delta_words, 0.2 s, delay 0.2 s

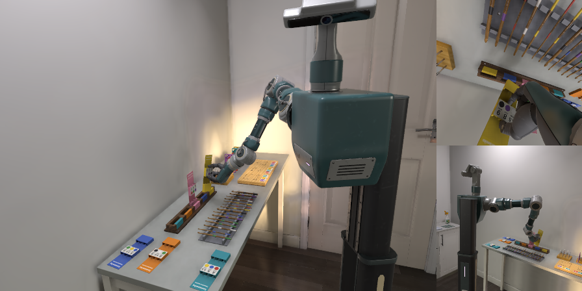R -65 465 1229, -82 2 57, -14 97 -22, 23, tips 15 19 124, 15 70 125, 6 44 67, -10 41 60, -21 40 54. Base. Camera 625, -1 26 97, 100 5 0

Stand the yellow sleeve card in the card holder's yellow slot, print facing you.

R left 1 down 10 away 71 tipaway 12 ccw 9 tipright 7 close 15t501505499i501494499m500500500r500500500l500500500
